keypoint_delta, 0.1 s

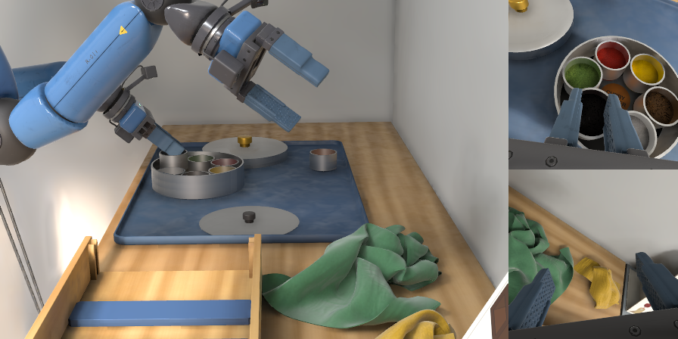R 56 210 1064, 79 57 -24, 31 -69 -65, 94. L -166 417 1619, 72 67 16, 21 0 -98, 28. Camera 491, -1 27 96, 100 2 0

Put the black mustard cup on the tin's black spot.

R500500500 L499512500500500495498500504
